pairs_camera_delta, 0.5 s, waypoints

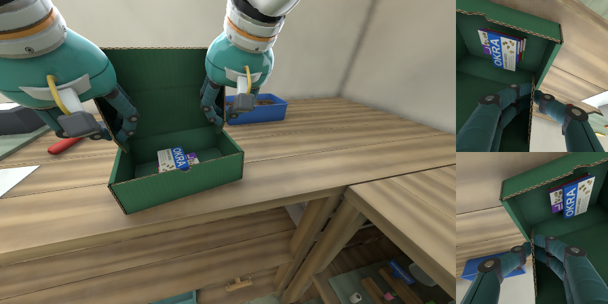R -8 -73 309, -22 40 89, -97 -3 -22, 0, tips 0 -6 145, 12 8 146, -12 8 145. L -186 -33 251, -20 39 90, -83 42 -37, 0, tips 0 7 145, 12 -6 146, -12 -6 146. Base. Head -21 34. Camera 250, 0 -83 -56

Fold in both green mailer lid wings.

R: position x=+3 y=+22 z=+5 rotation rx=+8.6 ry=-2.6 rz=+3.0 grip=+1 thumb thumb_x=+0 thumb_y=+25 thumb_z=-16 index index_x=+0 index_y=-20 index_z=-11 middle middle_x=+0 middle_y=-20 middle_z=-9 | L: position x=+3 y=+25 z=+6 rotation rx=+8.5 ry=-1.3 rz=+2.5 thumb thumb_x=+0 thumb_y=-25 thumb_z=-15 index index_x=+0 index_y=+18 index_z=-10 middle middle_x=+0 middle_y=+19 middle_z=-10 | base forward=+0 left=+0 turn_left=+0.0
